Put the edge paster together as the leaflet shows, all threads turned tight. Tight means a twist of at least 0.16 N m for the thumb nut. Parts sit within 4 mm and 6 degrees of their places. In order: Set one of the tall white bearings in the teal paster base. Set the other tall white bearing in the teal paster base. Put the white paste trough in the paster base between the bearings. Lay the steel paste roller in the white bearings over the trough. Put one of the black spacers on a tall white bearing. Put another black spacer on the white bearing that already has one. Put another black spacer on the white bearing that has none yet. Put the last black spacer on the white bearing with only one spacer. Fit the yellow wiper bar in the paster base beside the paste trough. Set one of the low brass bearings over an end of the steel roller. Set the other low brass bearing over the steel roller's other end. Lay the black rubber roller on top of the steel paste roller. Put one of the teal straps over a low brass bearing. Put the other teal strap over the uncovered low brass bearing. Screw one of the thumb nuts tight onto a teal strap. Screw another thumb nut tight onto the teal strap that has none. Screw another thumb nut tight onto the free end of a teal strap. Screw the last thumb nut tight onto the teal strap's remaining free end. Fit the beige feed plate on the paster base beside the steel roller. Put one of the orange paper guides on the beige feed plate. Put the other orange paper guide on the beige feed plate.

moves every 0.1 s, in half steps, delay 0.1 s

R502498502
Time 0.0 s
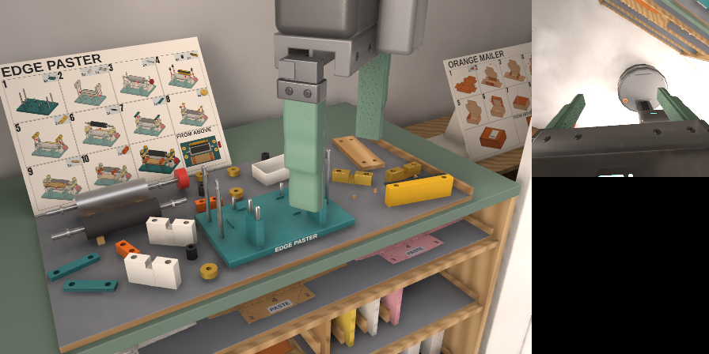C529 R512542327500600500549500587110e601459321

B504500500
B514501500
B527503500
B540504500
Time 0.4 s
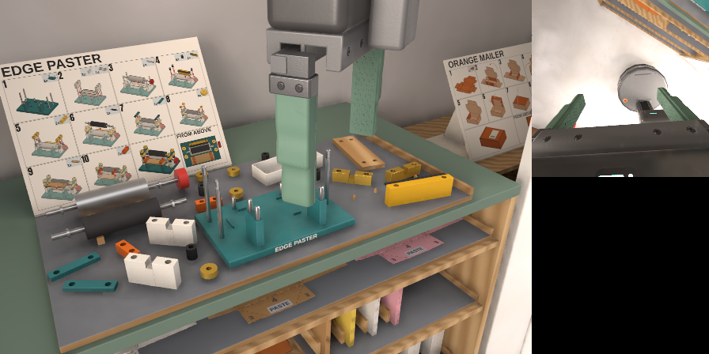C529 R509541329500600500549500587110e599459322

B551505500
R497502503 B558505501
B561506501
B561506500
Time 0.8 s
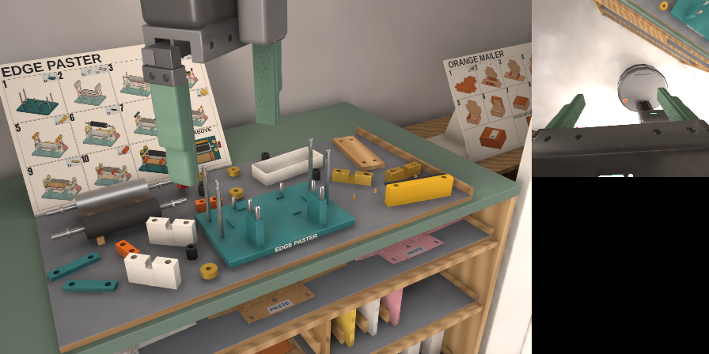C529 R491542336500600500549500587110e580459331

B559505500
B553504500
B543504500
B531503500
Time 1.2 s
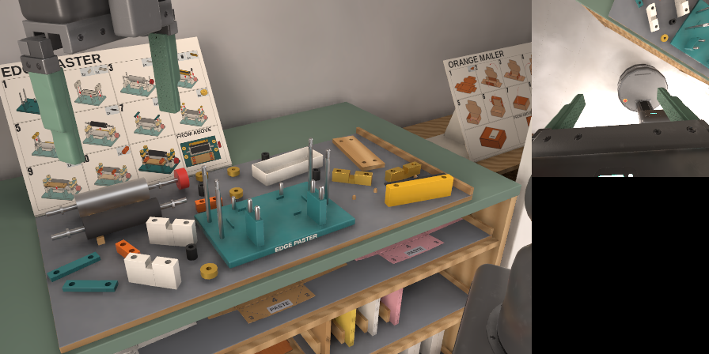C529 R465542348500600500549500587110e557459341

B518502501
hold
hold
hold
